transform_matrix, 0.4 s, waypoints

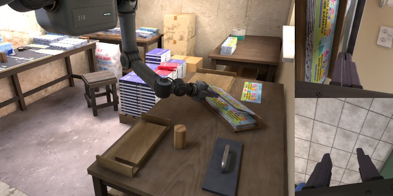R 2 -749 132, 0 -1 -100, 61 -79 1, 50. L 477 386 121, 60 74 -31, 19 24 95, 1. Base. Camera 856 -670 619, -55 72 -43, 80 60 -3
right matrix: 0.795 0.607 0.002 0.002 0.607 -0.795 -0.006 -0.749 -0.002 0.006 -1.000 0.132; gripper: 0.050
left matrix: -0.778 0.191 0.599 0.477 0.629 0.244 0.738 0.386 -0.005 0.951 -0.310 0.121; gripper: 0.001
base: 0.000 0.000 0.000

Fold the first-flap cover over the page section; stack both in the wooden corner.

right matrix: 0.802 0.598 -0.001 0.002 0.598 -0.802 -0.001 -0.749 -0.001 0.000 -1.000 0.132
left matrix: -0.778 0.197 0.597 0.479 0.629 0.245 0.738 0.404 -0.001 0.949 -0.314 0.098; gripper: 0.000
